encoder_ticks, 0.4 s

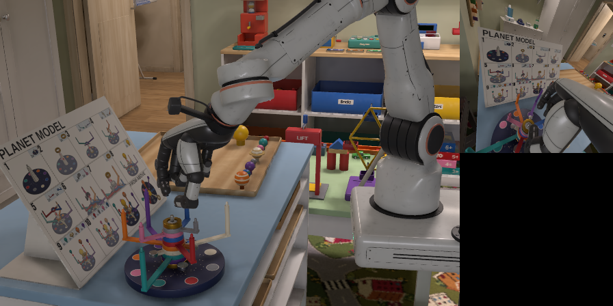R joints -50 14 100 -65 79 102, 543 347 143, 20 17 -97, 62 -79 -1, 26, tips 24 34 154, 23 100 156, 9 62 105, -14 57 94, -31 56 84. Torso joints 358. Base. Camera 268 1311 590, 16 -93 -33, -99 -16 -2
1480,2210,3183,1304,2950,3212,26,24,34,154,23,100,156,9,62,105,-14,57,94,-31,56,84,358,0,0,2048

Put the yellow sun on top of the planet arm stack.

1486,2192,3187,1303,2959,3194,26,24,34,154,23,100,156,9,62,105,-14,57,93,-30,56,84,358,0,0,2048
